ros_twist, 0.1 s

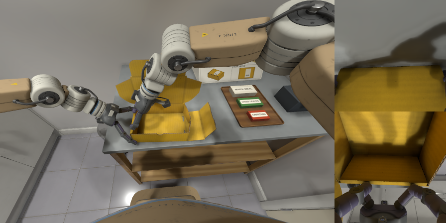R 394 100 906, 3 48 -87, -100 5 0, 54, tips 0 -35 145, 0 35 145. L 405 101 837, -4 -71 -71, 100 -5 0, 126, tips 0 80 143, 0 -79 143. Base. Head -5 52. Camera 100 -5 1306, 62 -5 -79, -8 -100 0

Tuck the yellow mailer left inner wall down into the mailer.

right_twist: {linear: {x: 0.000, y: 0.000, z: 0.000}, angular: {x: 0.00, y: 0.00, z: 0.00}}
right_gripper: {position: 0.032}
right_thumb: {thumb_x: 0.000, thumb_y: 0.041, thumb_z: -0.011}
right_index: {index_x: 0.000, index_y: -0.059, index_z: -0.012}
left_twist: {linear: {x: 0.000, y: 0.000, z: 0.000}, angular: {x: 0.00, y: 0.00, z: 0.00}}
left_gripper: {position: 0.126}
left_thumb: {thumb_x: 0.000, thumb_y: 0.000, thumb_z: 0.000}
left_index: {index_x: 0.000, index_y: 0.000, index_z: 0.000}
cmd_vel: {linear: {x: 0.000, y: 0.000}, angular: {z: 0.00}}
head: {pan: 0.00, tilt: 0.00}
